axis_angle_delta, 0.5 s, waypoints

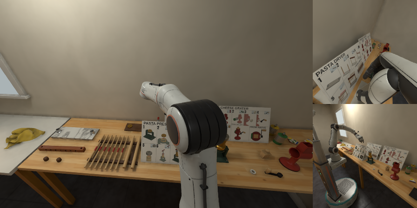R 644 -154 313, 27 -15 -95, -25 -96 8, 22, tips 21 36 176, 21 97 178, 9 62 105, -14 57 94, -31 56 85. Base. Camera 28 132 813, 82 -23 -53, -27 -96 0

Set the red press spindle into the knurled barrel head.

position: 16.8 5.9 -9.0; rotation: -0.04 -0.43 -0.90 21.2; gripper: 2.3; thumb: 0.0 0.0 0.0; index: 0.0 0.0 0.0; middle: 0.0 0.0 0.0; ring: 0.0 0.0 0.0; little: 0.0 0.0 0.0
